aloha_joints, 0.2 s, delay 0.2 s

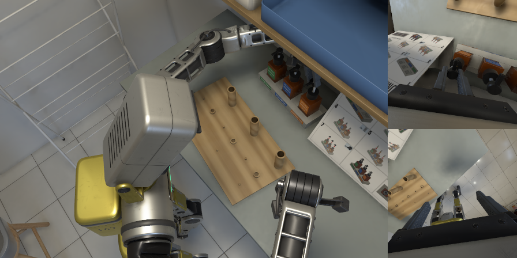R joints 128 38 -99 104 -58 97 -114, 379 -138 1209, 0 0 -100, 0 -100 0, 110. L joints 83 45 -72 52 99 -84 -149, 596 331 1038, 17 -37 -91, -38 83 -41, 24. Torso joints 469. Base. Camera 242 -325 2049, -6 48 -88, 98 -12 -13
[1.441, 0.784, -1.263, 0.914, 1.726, -1.463, -2.602, 0.21, 2.235, 0.665, -1.736, 1.818, -1.007, 1.690, -1.997, 1.00, 0.469, 0.000, 0.000, 0.000]

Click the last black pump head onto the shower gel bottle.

[1.437, 0.777, -1.262, 0.914, 1.723, -1.456, -2.597, 0.00, 2.235, 0.665, -1.736, 1.818, -1.007, 1.690, -1.997, 1.00, 0.469, 0.000, 0.000, 0.000]
